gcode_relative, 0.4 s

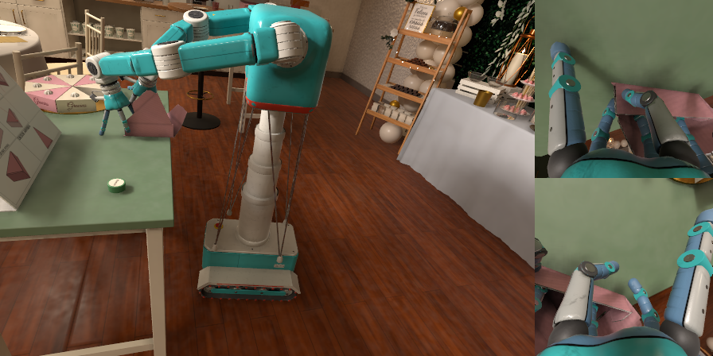R 507 18 864, 29 -32 -90, -74 -67 0, 22, tips 0 -18 123, 95 0 109, 0 18 123, -70 0 125. L 531 132 832, -26 -2 -96, 41 -91 -9, 9, tips 0 6 123, 83 0 119, 0 -17 128, -17 0 123. Base. Camera 178 1215 1346, -14 -84 -52, -99 7 15

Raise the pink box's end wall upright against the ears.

T1 G91 G1 X-10.3 Y-22.7 Z26.4 A10.1 B9.1 C-3.1 S21.7
T1 M100 (ring) -10.2 0.0 -8.1
T2 G91 G1 X0.0 Y0.0 Z0.0 A0.0 B0.0 C0.0 S0.0
T2 M100 (thumb) 0.0 1.7 -0.6
T2 M100 (ring) 1.1 0.0 -0.6
